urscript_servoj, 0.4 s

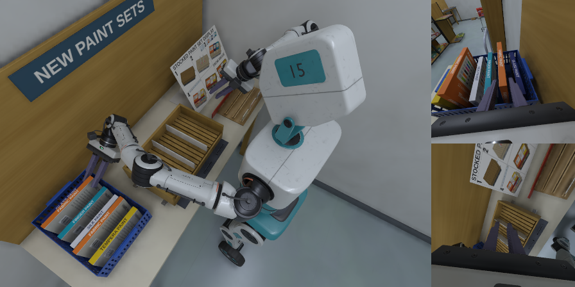R joints 123 40 -85 126 -87 81 -23, 421 -72 323, 53 22 -82, -76 -31 -57, 22. L joints 98 25 -126 51 70 -100 -58, 581 495 149, -13 81 -57, 99 15 0, 33. Torso joints 393. Base. Camera 9 481 1057, 30 -43 -85, -77 -64 5
servoj([2.1432, 0.6971, -1.4895, 2.1924, -1.5100, 1.4197, -0.3934]) # right
rq_move(211) # right
servoj([1.7142, 0.4412, -2.1951, 0.8839, 1.2181, -1.7367, -1.0210]) # left
rq_move(189) # left
set_torso([0.393])
set_base([0.000, 0.000, 0.0000])

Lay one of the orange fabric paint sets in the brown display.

servoj([1.7026, 0.4608, -2.1967, 0.8841, 1.2067, -1.7161, -1.0240]) # left
set_base([0.000, 0.000, 0.0002])
